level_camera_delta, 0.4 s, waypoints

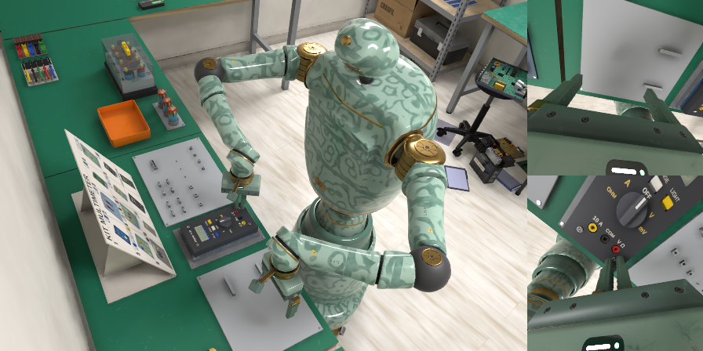R 12 1091 879, -1 100 0, -100 -1 6, 7. L 117 1026 549, 0 100 0, -48 0 88, 110. Base. Camera 1953, 6 73 68, 100 -8 0

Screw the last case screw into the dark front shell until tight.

R502500500500533500493 L500500500500500500500 B500500500
